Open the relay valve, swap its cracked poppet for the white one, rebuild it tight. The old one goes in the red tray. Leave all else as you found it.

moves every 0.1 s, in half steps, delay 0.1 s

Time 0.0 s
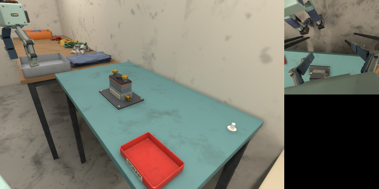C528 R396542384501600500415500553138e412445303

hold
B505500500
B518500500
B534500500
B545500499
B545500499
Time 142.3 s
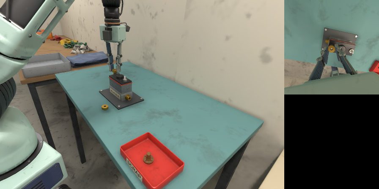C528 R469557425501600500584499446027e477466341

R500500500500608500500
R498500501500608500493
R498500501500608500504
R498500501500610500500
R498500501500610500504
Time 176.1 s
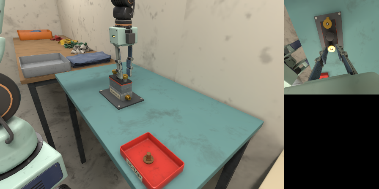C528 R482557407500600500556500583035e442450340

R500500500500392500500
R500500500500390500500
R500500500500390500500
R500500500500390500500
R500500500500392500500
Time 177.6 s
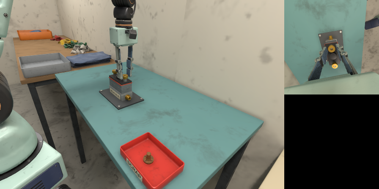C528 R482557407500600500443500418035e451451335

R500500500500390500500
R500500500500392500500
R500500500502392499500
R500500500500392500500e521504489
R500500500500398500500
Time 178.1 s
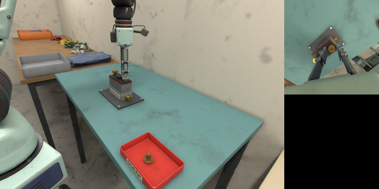C528 R482557407500600499542499409035e455451333

R503500501500436500500
R500500500500478500500
hold
hold
R500500500500508500486
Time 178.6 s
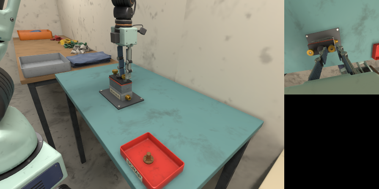C528 R482557407501600499566499425036e457452332

R500500500500524500500
R500500500500558500500
R500500500500592500500
R500500500500606500500
R500500500500608500494
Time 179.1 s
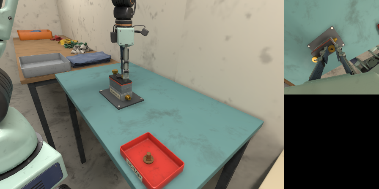C528 R482557407500600500509500400026e454451334

R500500500500610500500
R498500501500610500500
R500500500500610500500
R500500500500610500500
R500500500500608500500
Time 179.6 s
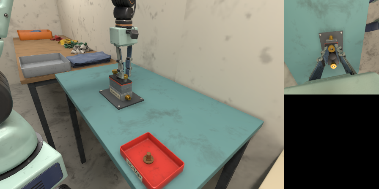C528 R482557407500600500419500441025e450450335

R500500500500610500500
R500500500500610500500
R500500500500610500500
R500500500500610500500
R500500500500610500500
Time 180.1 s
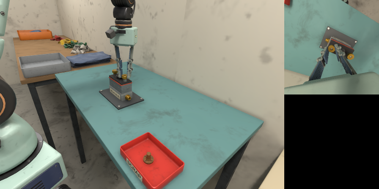C528 R482558407500600500409500540025e446450337

R500500500498612501500
R500500500500610500500
R500500500500608500500
R500500500500610500500
R500500500500610500500
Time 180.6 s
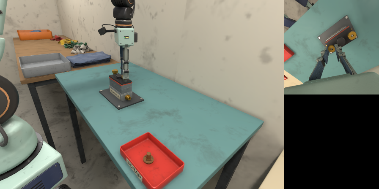C528 R482558407500600500499500600025e443450339

R500500500500612500500
R500500500500610500500
R500500500500610500500
R500500500500610500500
R500500500500612500500
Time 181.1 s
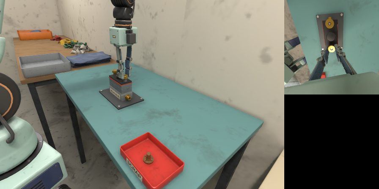C528 R482558407500600500581500559025e440450341

R500500500500610500500e497502504
R500500500500602500500
R500500500500562500500
R500500500500524500500
hold
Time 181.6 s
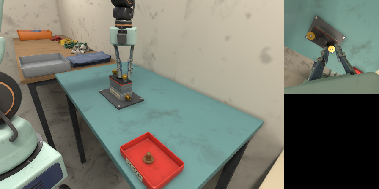C528 R482558407500600500600500493025e439450341

hold
R500500500500490500510
R500500500500476500500
R500500500500442500500
R500500500500408500500
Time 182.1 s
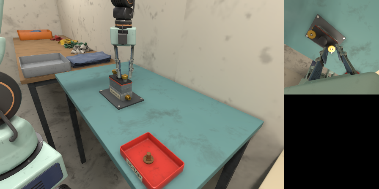C528 R482558407500600500599500515035e440450341

R500500500500394500500
R500500500500390500500
R500500500500388500500
R500500500500390500500
R500500500500390500500
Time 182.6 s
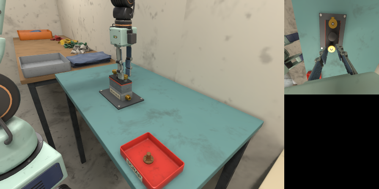C528 R482558407500600500529500596035e443450339

R500500500500390500500
R500500500500388500500
R500500500500390500500
R500500500500390500500
R500500500500390500500
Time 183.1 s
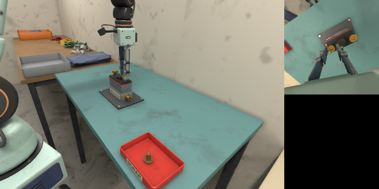C528 R482558407500600500439500579035e445450338

R502500499500390500500
R502500499500392500500
R500500500500390500500
R500500500500388500500
R500500500499390498500
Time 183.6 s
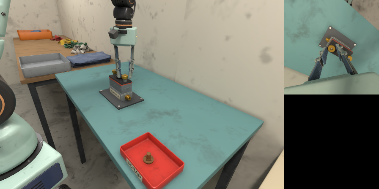C528 R482558407500600500401500487035e448450336

R500500500500390500500
R500500500500390500500
R500500500500390500500
R500500500500390500500
R500500500500392500500
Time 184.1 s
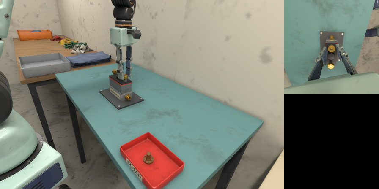C528 R482558407500600500471500404035e452451335

R500500500500390500500
R500500500500390500500
R500500500500388500500
R500500500500398500500
R500500500500436500500
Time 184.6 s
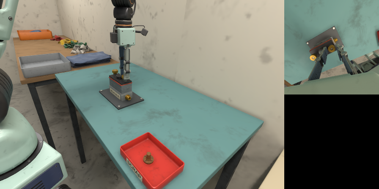C528 R482558407500600499559499419035e455452333

R502500499500478500500
hold
hold
R498500501500510500486
R498500501500524500500
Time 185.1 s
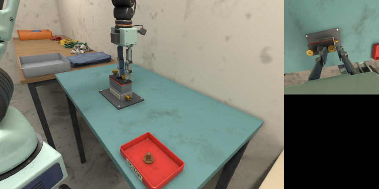C528 R482558407500600499564499423034e456452333

R500500500500558500500
R500500500500592500500
R500500500500608500500
R500500500500612500494
R500500500500608500500
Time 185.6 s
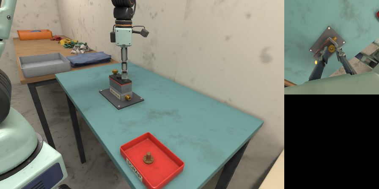C528 R482558407500600500478500402025e452451334

R500500500500610500500
R500500500500612500500
R500500500500612500500
R500500500500610500500
R500500500500608500500
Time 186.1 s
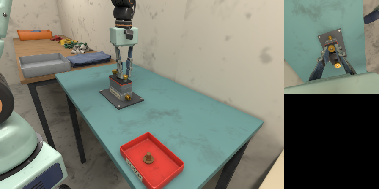C528 R482558407500600500408500460025e448450336

R500500500500608500500
R500500500500610500500
R500500500498610501500e497500504
R500500500498610501500
R500500500500610500500
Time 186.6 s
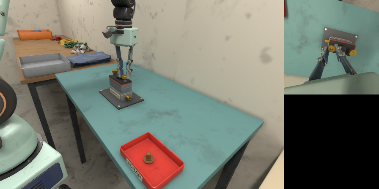C528 R482558407500600500419500559025e446450338

R500500500500610500500
R500500500500610500500
R500500500500612500500
R500500500500610500500
R500500500500608500500
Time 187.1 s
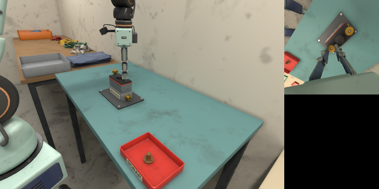C528 R482558407500600500510500600025e443450339

R498500501500612500500
R498500501500612500500
R498500501500608500500
R500500500500608500500
R500500500500610500500
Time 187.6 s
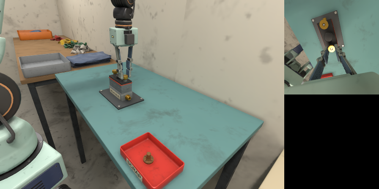C528 R482558407500600500591500541025e440450341

R501500502500602500500
R501500502500564500500
R501500502500522500500
hold
hold
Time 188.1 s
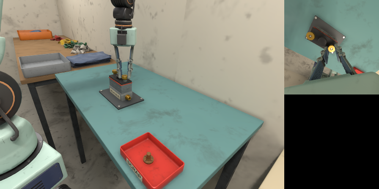C528 R482558407500600500600500493025e439450342

R501500502500490500510
R501500502500476500500
R501500502500442500500
R499500498500408500500
R499500498500392500500
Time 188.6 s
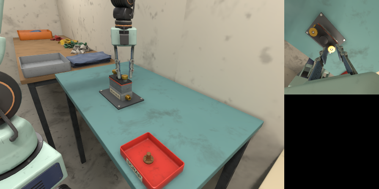C528 R482558407500600500594500533035e440450341

R500500500500388500500
R500500500500388500500
R500500500500392500500
R500500500500390500500
R500500500500390500500
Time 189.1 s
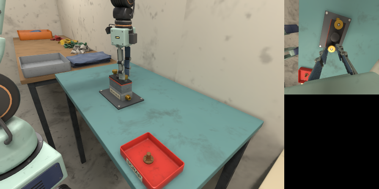C528 R482558407500600500518500598035e443450339

R500500500500390500500
R500500500500390500500
R500500500500390500500
R500500500500392500500
R500500500500392500500
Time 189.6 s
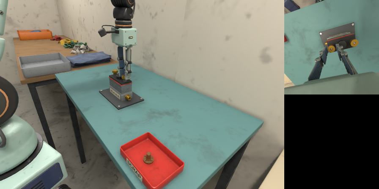C528 R482558407500600500424500565036e445450338

R500502500500392500500
R500502500500390500500
R500500500500390500500
R502498499499388498500e519502492
R502500499499390498500
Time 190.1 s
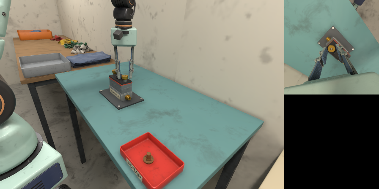C528 R482558407500600500410500457035e449450336

R500500500500392500500
R498500501500392500500
R500500500500390500500
R500500500500392500500
R500500500500388500500
